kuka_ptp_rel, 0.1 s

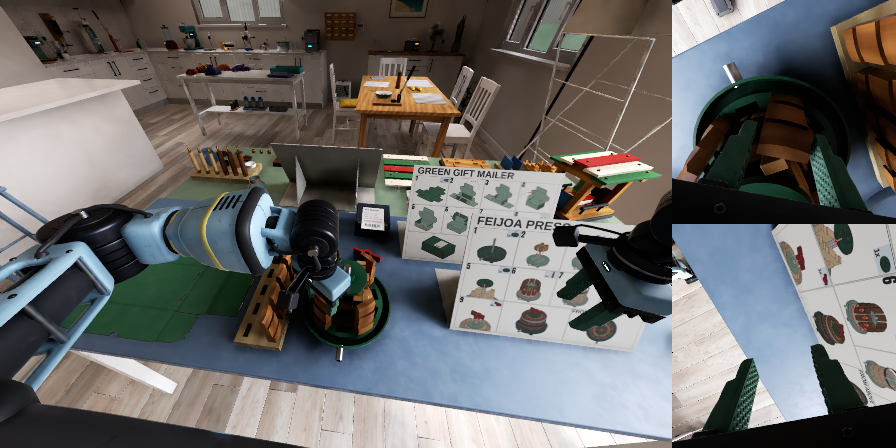R joints 121 74 -94 118 -87 92 -34, 419 -375 220, 0 -1 -100, 98 -22 0, 48. L joints 103 26 -86 111 -100 92 -132, 421 68 146, 0 0 -100, 60 80 0, 48. Torso joints 431. Base. Camera 183 10 587, 73 9 -67, 12 -99 0

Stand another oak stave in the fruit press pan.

L: PTP_REL {A1 0.99, A2 0.15, A3 0.89, A4 0.32, A5 1.33, A6 0.93, A7 0.35}
